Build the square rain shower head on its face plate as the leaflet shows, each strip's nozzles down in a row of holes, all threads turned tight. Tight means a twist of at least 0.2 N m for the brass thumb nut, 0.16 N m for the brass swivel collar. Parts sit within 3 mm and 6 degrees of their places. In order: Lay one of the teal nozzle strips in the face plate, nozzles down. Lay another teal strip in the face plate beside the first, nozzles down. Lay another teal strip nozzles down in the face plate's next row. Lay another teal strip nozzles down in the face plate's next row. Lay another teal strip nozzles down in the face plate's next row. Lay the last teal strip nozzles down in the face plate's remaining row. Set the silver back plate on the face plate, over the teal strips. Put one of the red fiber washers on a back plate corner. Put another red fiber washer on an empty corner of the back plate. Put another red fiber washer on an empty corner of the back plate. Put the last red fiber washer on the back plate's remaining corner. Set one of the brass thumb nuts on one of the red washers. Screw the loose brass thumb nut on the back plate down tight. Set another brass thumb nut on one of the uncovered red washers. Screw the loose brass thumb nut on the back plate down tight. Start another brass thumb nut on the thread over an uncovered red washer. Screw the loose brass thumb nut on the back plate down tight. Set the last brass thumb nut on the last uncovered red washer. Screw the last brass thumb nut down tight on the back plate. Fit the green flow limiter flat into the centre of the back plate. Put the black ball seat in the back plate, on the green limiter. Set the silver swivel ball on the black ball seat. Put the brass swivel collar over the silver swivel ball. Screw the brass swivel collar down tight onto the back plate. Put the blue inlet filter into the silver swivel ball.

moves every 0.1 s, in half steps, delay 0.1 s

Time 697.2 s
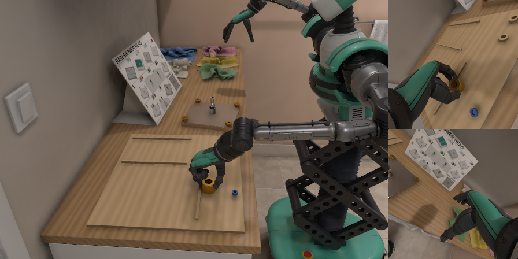C529 R546594627501600500400501510096t515488623i521606624m504606625r487607622l472604602e639576664 L505644436500600500583500444030t515476624i524431626m506430625r490460561l479460555e606585410

Lr500500497l500500498
hold
L501492503500498500500t502483496m500508498r500499497l500499498
L500478504l500499498
L500462516500496500500t502482495i498510497r500499498l500499498
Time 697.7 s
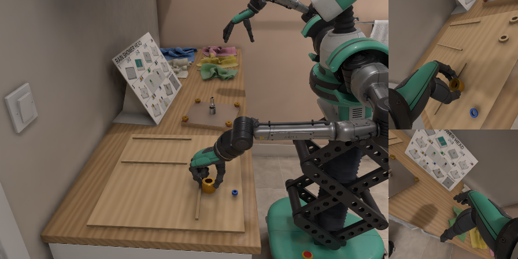C529 R546594627501600500400501510096t515488623i521606624m504606625r487607622l472604602e639576664 L505642436500600500583500444030t515476624i524431626m506430625r490459558l479459553e606585410

L504450535500490500500r500499498
L506440555500484500500
L506434571500482500500
L506432583500480500500r499498499l500499499
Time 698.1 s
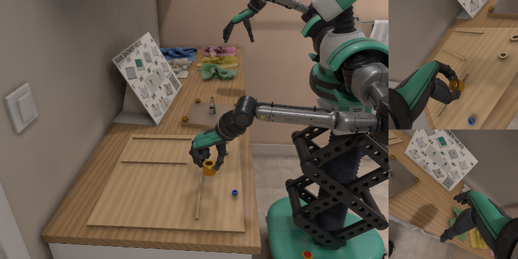C529 R546594627501600500400501510096t515488623i521606624m504606625r487607622l472604602e639576665 L506630447500600500589500453030t515476624i524430625m506430625r490458556l478459552e606584410

L506438590500478500500
L509446594500478500500
L508454598500480500500e450500510
L508464603500480500500
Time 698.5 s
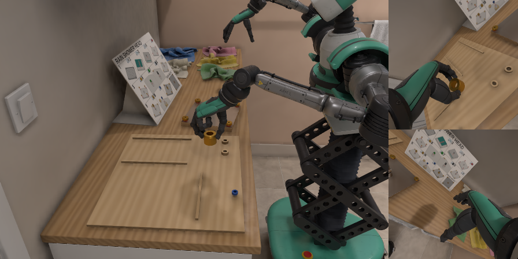C529 R546594627501600500400501510096t515488623i521606624m504606625r487607622l472604602e639576665 L507618468500600500595500468030t515476624i524430625m506430625r490457556l478458551e598584412

L509474606500478500500
L511488607501478498500
L511494607501478498500
L510502608500478500500e411502554
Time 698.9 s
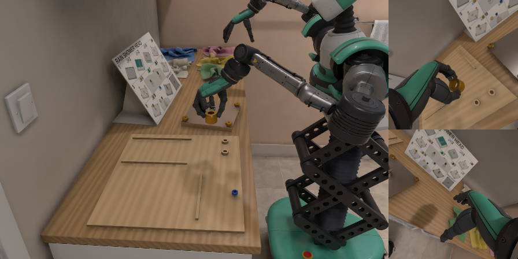C529 R546594627501600500400501510096t515488623i521606624m504606625r487607622l472604602e639576664 L509614491500600500599500484030t515476624i524430625m506430625r490457556l478458551e581585419

L510510608500478500500e412498564
L510514608500480500500
L511516607500480500500
L509520606500478500500
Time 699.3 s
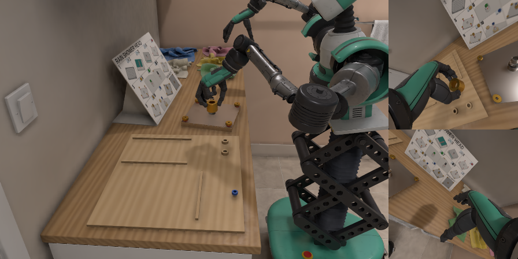C529 R546594627501600500400501510096t515488623i521606624m504606625r487607622l472604602e639576664 L511617515500600500600500501030t515476624i524430625m506430625r490457556l478458551e562586435

L509518606500478500500
L510514604500480500500e442498608
L510510604500480500500e453494609
L509506590500482500500e466496599
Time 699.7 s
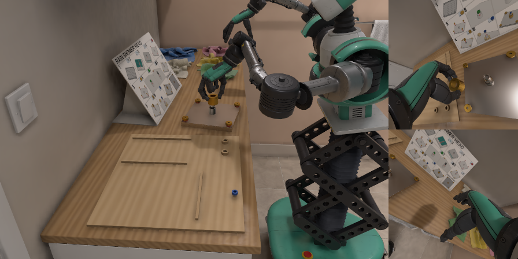C529 R546594628501600500400501510096t515488623i521606624m504606625r487607622l472604602e639576664 L512621538501600500599500517030t515476624i524430625m506430625r490457556l478458551e549586459

L507504565502488501500
L505500538502492501500
L502498515
Lt503482496m499509497
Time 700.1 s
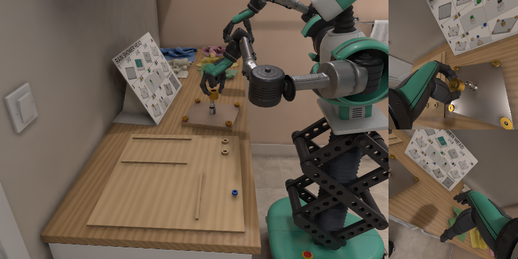C529 R546594628501600500400501510096t515488623i521606624m504606625r487607622l472604602e639576664 L513622548500600500597500524030t515476624i524430625m506430625r490457556l478458551e546586470

hold
hold
hold
hold
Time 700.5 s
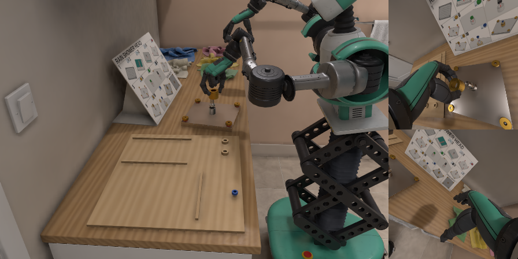C529 R546594628501600500400501510096t515488623i521606624m504606625r487607622l472604602e639576664 L513621548500600500597500523030t516476624i524430625m505431625r490457556l478458551e546586469

hold
L499500502t500482495m500508497
L499500506
L498500511
L498500511
L498500511
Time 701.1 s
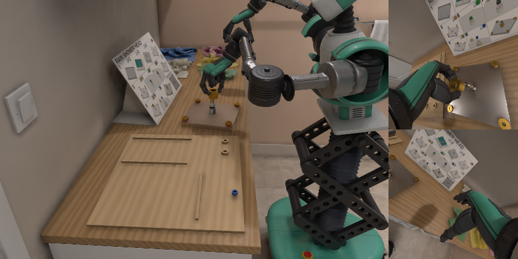C529 R546594628501600500400501510096t515488623i521606624m504606625r487607622l472604602e639576664 L513622549500600500597500524030t515476624i524431625m505431625r490457556l478458551e546586471

L498500511
L498500511
L498500511
L498500511
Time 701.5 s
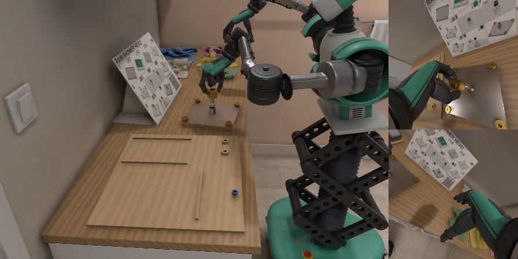C529 R546594628501600500400501510096t515488623i521606624m504606625r487607622l472604602e639576664 L512622552500600500597500524030t515476624i524431625m505431625r490457556l478458551e546586474

L498504508
L500508504
L500508500
L500510500
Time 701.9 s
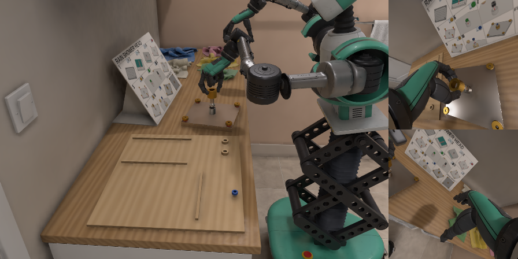C529 R546594628501600500400501510096t515488623i521606624m504606625r487607622l472604602e639576664 L512624553500600500597500523030t515476624i524431625m505431625r490457556l478458551e546587475

L500510500
L500510500
L501510498
L501510498
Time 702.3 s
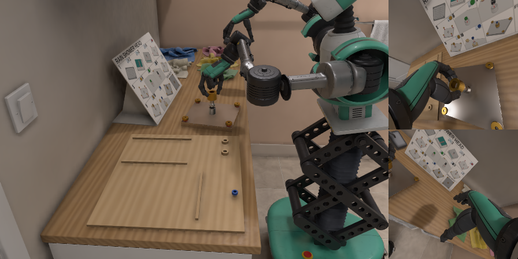C529 R546594628501600500400501510096t515488623i521606624m504606625r487607622l472604602e639576664 L512626553500600500597500523030t515476624i524431625m505431625r490457556l478458551e546588474

L500510500
L500508500
L502508501
L502510501
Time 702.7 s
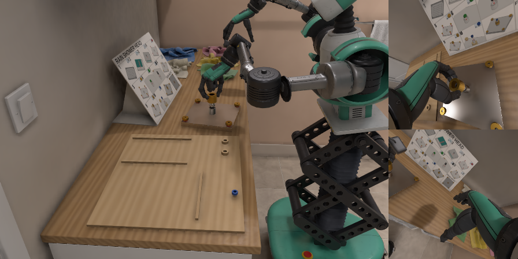C529 R546594628501600500400501510096t515488623i521606624m504606625r487607622l472604602e639576664 L512628553500600500597500523030t515476624i524431625m505431625r490457556l478458551e546589474

L500510500
L501510498
L501510498
L500510500e500498500
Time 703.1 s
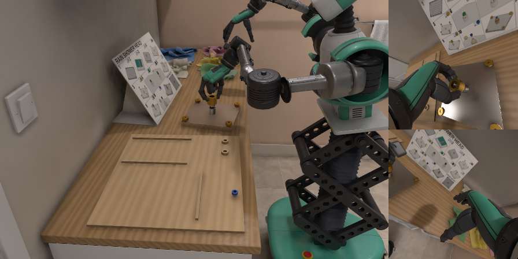C529 R546594628501600500400501510096t515488623i521606624m504606625r487607622l472604602e639576664 L512631553500600500597500523030t515476624i524431625m505431625r490457556l478458551e546591474

L500510500t500482495i499510498m501508497
L500508500
L501510498
L501510498
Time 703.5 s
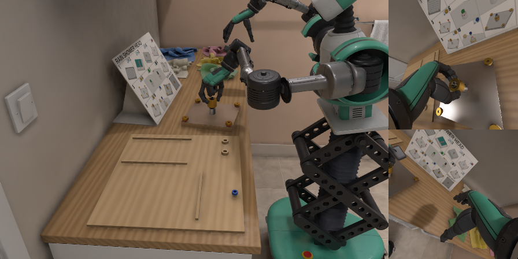C529 R546594628501600500400501510096t515488623i521606624m504606625r487607622l472604602e639576664 L512633553500600500597500523030t514476624i524431625m507431625r490457556l478458551e546591474

L502510501
L502506501
L500502500
hold
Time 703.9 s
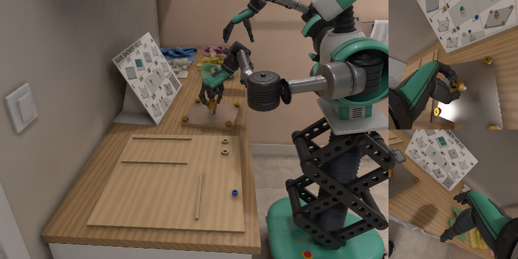C529 R546594628501600500400501510096t515488623i521606624m504606625r487607622l472604602e639576664 L512635553500600500597500523030t514476624i524431625m507431625r490457556l478458551e546592474

hold
L501502498500546500500t501490498i499505499m500504499
L501502498500592500500t500499500i500500501m500500501e513494419
L501502498500610500500t500499500i500501500m500501500
L501502498501610498500i500501500m500501500
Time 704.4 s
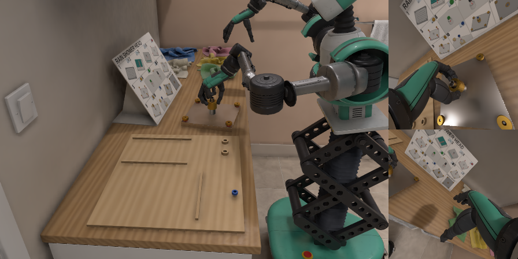C529 R546594628501600500400501510096t515488623i521606624m504606625r487607622l472604602e639576664 L512635553500600499598500480032t515477624i524430626m507430625r490457556l478458551e549591461

L503500499501604498500
L503500499503600499500e515492460
L503500499503596499500
L501498498503594499500i500503499m500502499
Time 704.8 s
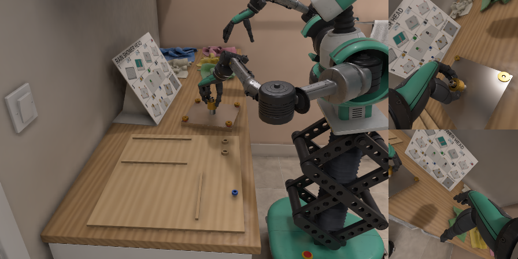C529 R546594628501600500400501510096t515488623i521606624m504606625r487607622l472604602e639576664 L512636553500600499563499423033t514477624i524429626m506429625r490457556l478458551e551591453

L499498497503594499500t500503500i500498499m500497499
L498500499502600501500t500505500i500497499m500496499
L500498500503578499500i499497499m501496499
L502498501501500498500t500502500m501498500e501494498
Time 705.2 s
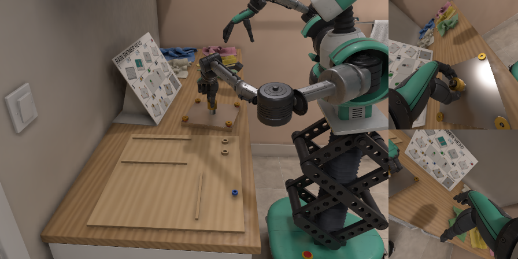C529 R546594628501600500400501510096t515488623i521606624m504606625r487607622l472604602e639576665 L511636553500600500489500401039t514480624i525426625m506426624r490457556l478458551e549595460

L503498499500430500500m500500501r500502504l500502503e511474458
L504496498500406500500t501500500i500500501r500501504l500501503
L504498500500406500500r500502507l501502506e510490471
L501498503500404500500t501499500r500500504l501500504e505522496
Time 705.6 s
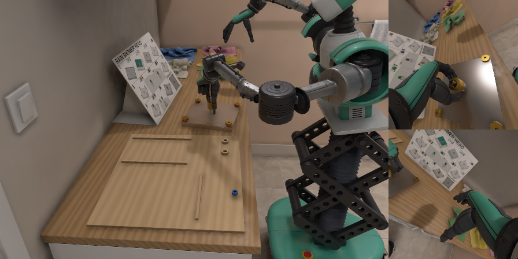C529 R546594627501600500400501510096t515488623i521606624m504606625r487607622l472604602e639576664 L512635552500600499535499406041t514482624i524425625m507425625r490458559l478459553e552591453

L501500503500400500500r500500503l500500503
L501500503499394502500r500500502l500500502
L499498502499390502500i500502500m500501500r500501503l501501503
L499498502499390502500t500495500i500505500m500505500
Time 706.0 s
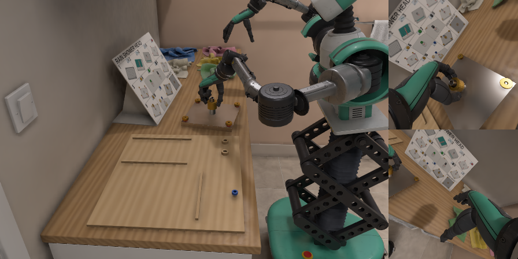C529 R546594627501600500400501510096t515488623i521606624m504606625r487607622l472604602e639576665 L512635553501600500590499457040t515481624i524426626m507425625r490459564l478460558e549594460

L499498502497390501500
L501498503497448501500t501489498i499506499m500505499l500500499
L502498501499536502500t503479494i499510497m499508497r500500497l500500497
L502500497499592502500t503479494i499510497m499509496e517492421
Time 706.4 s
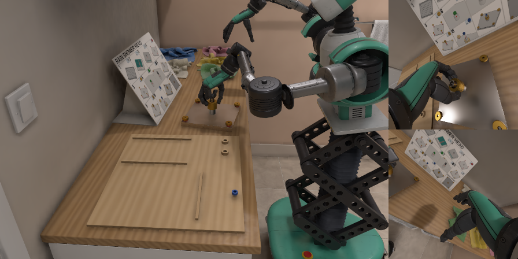C529 R546594628501600499400501510096t515488623i521606624m504606625r487607622l472604602e639576665 L512635553501600500600499506032t515477624i524430626m506429625r490460566l479461559e548595467

L502498497500608500500t501483496i499509498m500508497r500500497l501499497
L501498498500610500500t500483496i499510498m500508498r500500497l501499498
L501498498500608500500t499483496i498511498m500509498l501499498e517500452
L499498497502604501500t499484496r500500497l500500498e509492473
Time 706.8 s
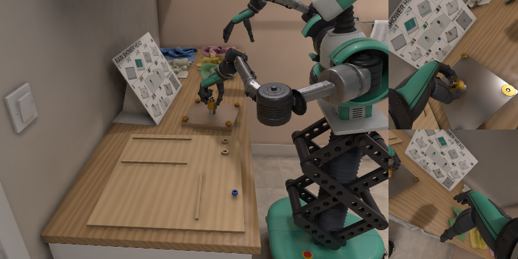C529 R546594627501600500400501510096t515488623i521606624m504606625r487607622l472604602e639576664 L512636553500600499574499433031t516475624i524430625m506429625r490460561l479460556e552594454

L499498497503600499500t499486497i498510498l500500498
L497498498503598499500t500491499i499506499m500505499
L497498498503600499500t500498500i500501500m500501500r500500501l500500501
L498498499503584499500t500500499i500499500m500499500
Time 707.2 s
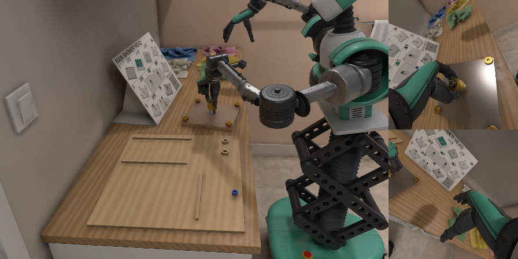C529 R546594628500600500400501510096t515488623i521606624m504606625r487607622l472604602e639576664 L511635553500600499509499400032t516476625i524429626m506429626r490460559l479460553e550596458

L500498500500510500500t499501500i500499500m500499500
L500500500498436499500t499502499i500499499m500498499e511482462
L504498498500406500500t500502500i500498500m500497500
L505498499502404501500t500502500i500498500m500498500e510492471
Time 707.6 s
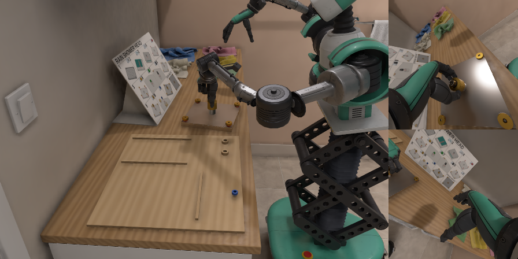C529 R545594627501600500400501510096t515488623i521606624m504606625r487607622l472604602e639576664 L511636553500600499517499401036t516478624i524427626m506427625r490460561l478460555e552594454

L503500502500400500500i500498500e507526497
L500500504501394498500i500499500
L500498504500390500500
L500500500499390502500t499499500i500502500m501501500r500500506l501501505
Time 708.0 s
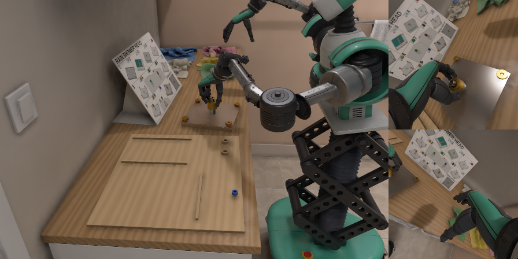C529 R546594628501600500400501510096t515488623i521606624m504606625r487607622l472604602e639575664 L512635553501600500581499441039t516480624i524424626m506426626r490460561l478460555e551597457

L499500502499390502500t499496500i500506500m501505500
L501500503498392499500t500498500i500502500m500501500r500500504
L502500501498454499500t501487497i499507498m500506498r500500499l500500499
L502500501497544501500t503476493i498511497m499510496r500500497l500500497e503492467
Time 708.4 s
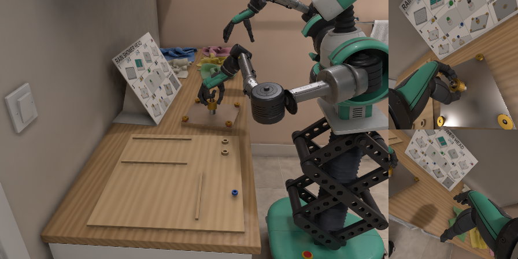C529 R546594628501600500400501510096t515488623i521606624m504606625r487607622l472604602e639576664 L512635553500600501599500512035t515478624i524428626m506428626r490460566l479461560e548599471

L500500496497596501500t502475493m500511496r500500497
L500498496498608499500t502475492i499510497m500511496r500500497l501499497
L499498497500608500500t500476493r500500497
L499498497500608500500t499479494i499510498m500510497r500500497l501499498e518496455
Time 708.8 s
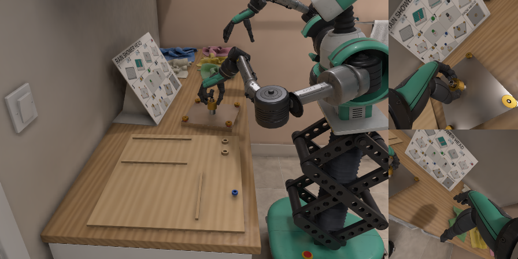C529 R546594627500600500400501510096t515488623i521606624m504606625r487607622l472604602e639576664 L512636553500600499585499448030t517475624i524430625m506429625r490460562l479460556e551598456

L499498497500606500500t499480494i499509498m500509497r500500497l500500498e508488475
L497498498503602499500t499482495m500508497l500500498
L497498498503602499500t499491498i499505499m500505499r500500499l500500499
L496498500501604498500t500499500i500501500m500501500r500500501l500500501
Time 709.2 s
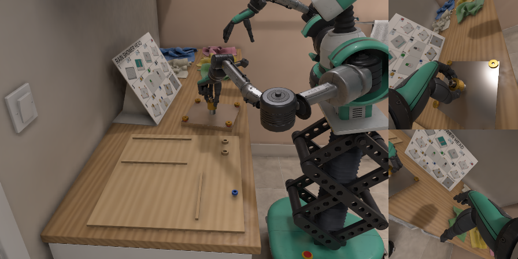C529 R546594628501600500400501510096t515488623i521606624m504606625r487607622l472604602e639576664 L512636553500600499524499403030t516474624i524430625m506429625r490460559l479460553e552598456

L497498501501574498500t500501500i500499500m500499500
L500498500503494499500t500501500i500499500e501494494
L501498498501426498500t499501500i500498500m500498500
L504498498501402498500t500502500i500498500m500498500
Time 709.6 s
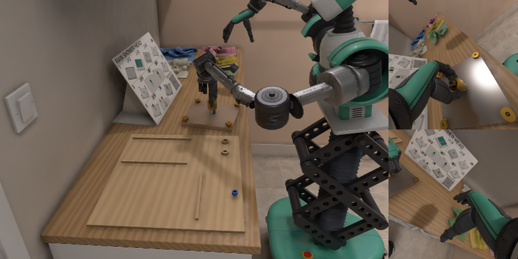C529 R545594628501600499400501510096t515488623i521606624m504606625r487607622l472604602e639576664 L511636553500600499502499400034t517477624i524427625m506428625r490460560l479460554e551597456

L504500500500400500500e511520481
L502500504500396500500e505536508
L500500504500390500500
L499498502500390500500t499502500i500501500r500500501l501500501
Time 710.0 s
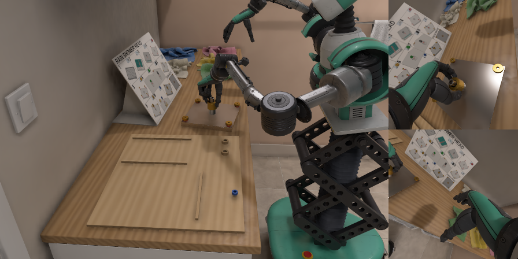C529 R546594627501600500400501510096t515488623i521606624m504606625r487607622l472604602e639576664 L512636553501600500571499430038t517479624i524426625m506426625r490460560l479460554e552601456

L502498501500390500500t498498500i500502500m500502500r500500506l500501505
L501500503498388499500t498497500i500504500m500504500
L501500503497404501500t499496500i500504500m500504500e482500587
L502500501497482501500i499501500m500501500
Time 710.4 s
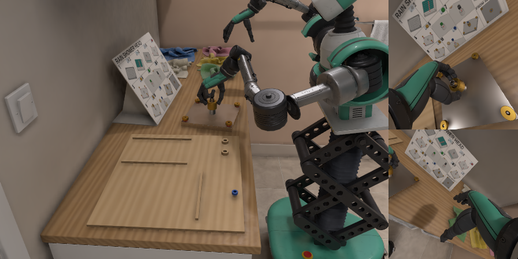C529 R546594627501600500400501510096t515488623i521606624m504606625r487607622l472604602e639576664 L512635553500600501600500504035t515478624i524428625m506428625r490460566l478461559e548602472

L500500500496564500500t502485497i499505499m500504498r500499498l501500499
L500500496498602499500t503475492i498510497m500510496r500500497l501500497
L501500494500610500500t502473491i499511497m500511496e520494424
L499500497500608500500t500475492i499512497m499512496r500500497l501500497
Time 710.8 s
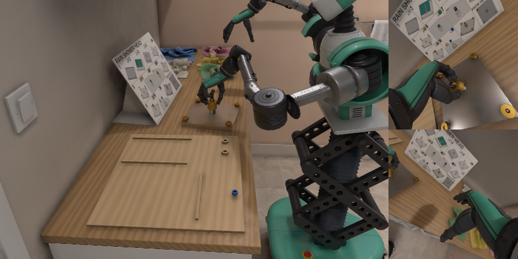C529 R546594627501600500400501510096t515488623i521606624m504606625r487607622l472604602e639576664 L512636553500600500592500460030t517475624i523430625m506429624r490460564l479461557e551602459

L498498499500606500500t499478494m499512497r500500497
L497498498501606498500t498479494i499511498l500500498
L497498498501606498500t498483495i499509498m500509497r500500498l500500498
L497498498503608499500t499492498i499504499m500503499r500499500l500500499
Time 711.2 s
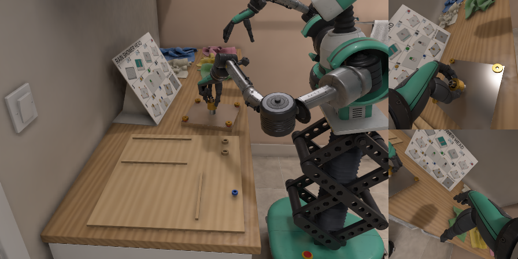C529 R546594628500600500400501510096t515488623i521606624m504606625r487607622l472604602e639576664 L512636553500600499536499407030t517475624i524430625m505430625r491460561l479461555e552602456

L497498498503606499500t500500499i500499500m500499500r500500501l500500501
L496498500503574499500t500501500i500499500m500499500
L497498501501532498500t499502500i500499500m500499500
Lt499502500i500499500m500498500
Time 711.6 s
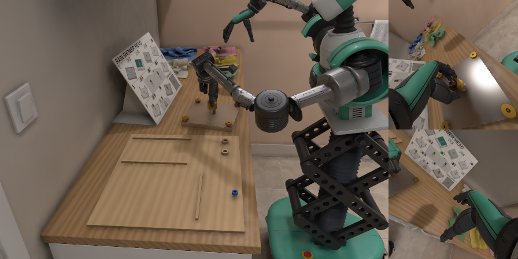C529 R546594628501600500400501510096t515488623i521606624m504606625r487607622l472604602e639576664 L511636553499600500475500403034t518477624i524427625m506428625r491460561l479461555e550602464

Li500499500m500498500
L503500499500498500500
L502500501500462500500m500501500
L502500501498418499500t500502500m500501500r500500501l501500501e514492445
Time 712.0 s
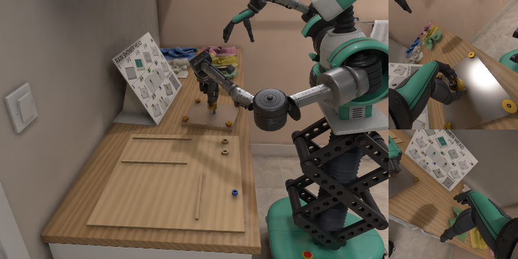C529 R546594628501600500400501510096t515488623i521606624m504606625r487607622l472604602e639576664 L511636553500600500478500402037t517478624i524426625m506426625r491460561l479461555e550603462

L504500500500400500500t499502500r500500502l500500502
L504498500502400501500t498502500m501499500r499500503l500500503e514506469
L503498502502398501500
L501498503500394500500r500500502l500500502
